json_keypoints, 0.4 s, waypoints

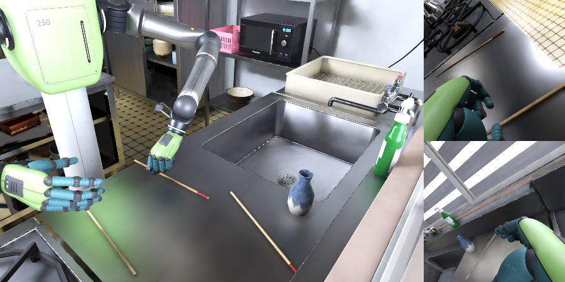R 599 -201 1044, 3 96 -29, 100 -3 1, 96, tips 15 -12 123, 21 106 124, 4 106 125, -13 107 122, -28 104 102. L 455 86 823, -1 0 -100, -13 99 0, 14, tips 17 -26 107, 17 -67 108, 6 -43 74, -10 -40 66, -21 -39 60. Camera 1131 -377 1418, -60 61 -51, 71 70 1
{"right": {"points": [595.5, -316.0, 1078.6, 541.1, -199.5, 1043.4, 657.0, -202.7, 1044.7], "thumb": [14.9, -12.0, 123.1], "index": [21.1, 105.6, 124.2], "middle": [3.9, 106.3, 125.3], "ring": [-12.6, 106.7, 121.6], "little": [-28.1, 104.4, 102.2]}, "left": {"points": [456.5, 85.4, 942.7, 453.2, 102.6, 822.7, 457.8, 68.6, 822.7], "thumb": [16.6, -26.1, 106.7], "index": [17.2, -67.4, 107.6], "middle": [6.1, -43.4, 74.4], "ring": [-9.9, -39.9, 66.3], "little": [-21.2, -39.2, 59.8]}}

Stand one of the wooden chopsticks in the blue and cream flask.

{"left": {"points": [455.9, 92.1, 934.3, 452.6, 110.0, 814.4, 457.0, 75.7, 814.1], "thumb": [16.6, -26.0, 106.7], "index": [16.7, -67.6, 108.1], "middle": [6.0, -43.4, 74.8], "ring": [-10.2, -40.0, 66.4], "little": [-21.4, -39.1, 59.7]}}
